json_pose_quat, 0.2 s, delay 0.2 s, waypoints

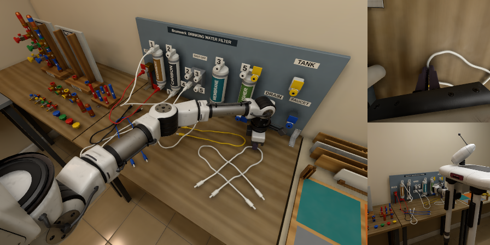R 857 -284 16, 1 -10 -99, -96 -27 1, 5. Base. Camera 294 -296 684, 57 39 -72, 54 -84 -4
{"arm": {"position": [0.857, -0.284, 0.016], "rotation": [0.037, 0.795, -0.604, 0.037], "gripper": 0.005}, "base": [0.000, 0.000, 0.000]}

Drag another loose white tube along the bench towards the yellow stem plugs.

{"arm": {"position": [0.843, -0.285, 0.110], "rotation": [0.037, 0.796, -0.604, 0.037], "gripper": 0.000}}
